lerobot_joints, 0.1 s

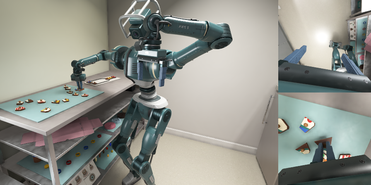R joints 100 101 -111 115 -104 89 144, 276 -516 920, -12 -16 -98, -77 63 -1, 11. L joints 9 120 11 115 126 -95 27, 318 375 1180, 0 0 -100, 0 -100 0, 110. Torso joints 416. Base. Camera 755 809 1335, -62 -71 -32, -76 65 3
{"right_j1.pos": 99.7, "right_j2.pos": 101.3, "right_j3.pos": -111.0, "right_j4.pos": 114.6, "right_j5.pos": -103.6, "right_j6.pos": 89.3, "right_j7.pos": 144.1, "right_grip.pos": 10, "left_j1.pos": 9.0, "left_j2.pos": 120.2, "left_j3.pos": 11.3, "left_j4.pos": 114.6, "left_j5.pos": 125.9, "left_j6.pos": -94.7, "left_j7.pos": 26.9, "left_grip.pos": 100, "t1.pos": 415.5, "forward.pos": 0.0, "left.pos": 0.0, "turn_left.pos": 0.0}

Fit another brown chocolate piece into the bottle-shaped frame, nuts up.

{"right_j1.pos": 103.6, "right_j2.pos": 105.9, "right_j3.pos": -109.7, "right_j4.pos": 115.8, "right_j5.pos": -103.9, "right_j6.pos": 94.1, "right_j7.pos": 139.0, "right_grip.pos": 8, "left_j1.pos": 9.1, "left_j2.pos": 120.2, "left_j3.pos": 11.3, "left_j4.pos": 114.7, "left_j5.pos": 125.9, "left_j6.pos": -94.8, "left_j7.pos": 26.9, "left_grip.pos": 100, "t1.pos": 415.3, "forward.pos": -0.2, "left.pos": -0.1, "turn_left.pos": 0.0}
